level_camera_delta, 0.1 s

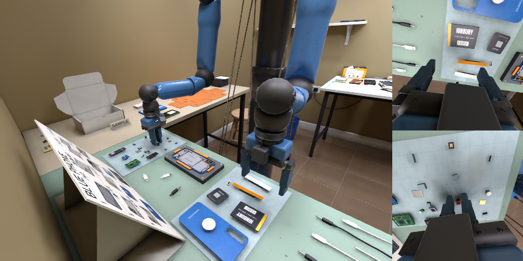R -203 428 748, 0 100 0, 65 0 76, 19. L 156 350 385, 0 100 0, -71 0 71, 94. Base. Camera 1252, -3 46 89, 100 6 0

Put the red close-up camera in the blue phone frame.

R500500500500500500487 L500500500 B500500500
